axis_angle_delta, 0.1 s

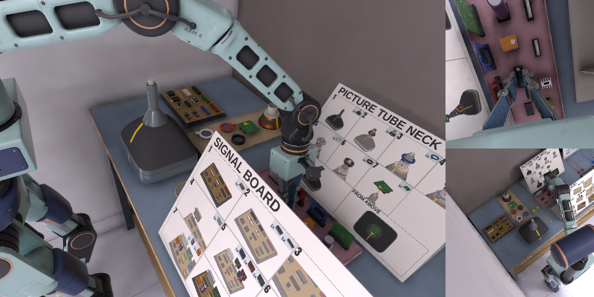R 606 -320 32, 1 -15 -99, -100 -3 0, 14. Base. Camera 181 -629 624, 43 64 -64, 86 -51 6

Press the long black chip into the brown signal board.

position: 0.0 0.0 0.2; gripper: 0.7
